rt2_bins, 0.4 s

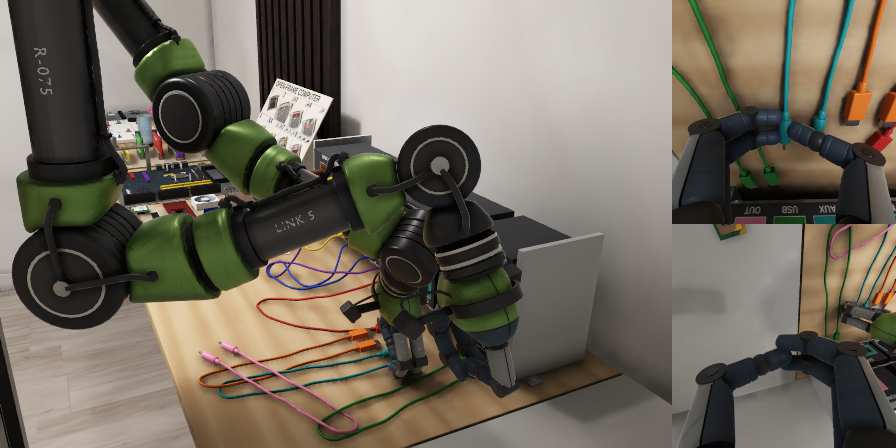R 413 -362 925, 20 24 -95, -5 97 24, 0, tips 0 -1 124, 12 1 129, -12 1 128. L 462 -140 783, 5 -1 -100, 15 99 0, 4, tips 0 12 127, 12 -10 130, -12 -10 130. Base. Camera 53 -800 1305, 39 85 -36, 91 -42 0

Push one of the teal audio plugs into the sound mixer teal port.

0 128 128 128 128 128 128 255 128 125 129 128 131 129 128 130 129 136 137 166 115 92 138 255 128 128 128 128 127 128 128 126 129 128 128 128
